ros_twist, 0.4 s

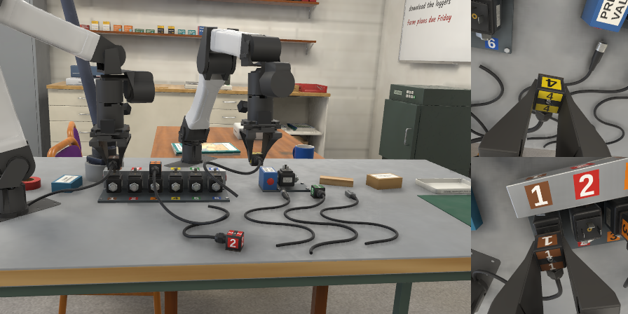R 131 -82 81, 0 1 -100, 76 65 0, 27. L 410 99 105, 6 -3 -100, 76 66 2, 27. Camera 904 -769 331, -52 82 -22, 84 54 4

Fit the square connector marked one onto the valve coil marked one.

right_twist: {linear: {x: -0.003, y: 0.000, z: -0.004}, angular: {x: 0.01, y: 0.01, z: 0.00}}
right_gripper: {position: 0.017}
left_twist: {linear: {x: 0.000, y: 0.000, z: 0.000}, angular: {x: 0.00, y: 0.00, z: 0.00}}
left_gripper: {position: 0.017}
